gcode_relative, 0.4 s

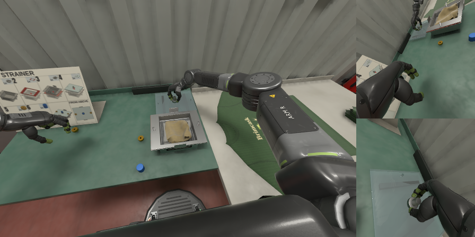R 654 -81 42, 2 1 -100, 70 71 2, 27, tips 15 25 124, 23 67 125, 6 67 125, -10 41 57, -21 41 52. L 393 414 152, 0 0 -100, -71 71 0, 46, tips 15 -17 124, 24 -77 125, 6 -77 125, -10 -40 66, -21 -39 60. Base. Head -9 49. Camera 79 -10 554, 63 -10 -77, -16 -99 0

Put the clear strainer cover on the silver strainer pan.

T1 G91 G1 X-0.5 Y-0.4 Z25.8 A0.0 B0.0 C0.0 S12.0
T1 M100 (thumb) -0.3 -4.0 2.5
T1 M100 (index) 0.3 0.9 0.1
T1 M100 (middle) -0.3 1.2 0.6
T1 M100 (ring) 0.1 1.0 -0.6
T1 M100 (little) -0.3 0.8 -1.0
T2 G91 G1 X-0.5 Y-0.1 Z0.3 A0.0 B0.0 C0.0 S45.6
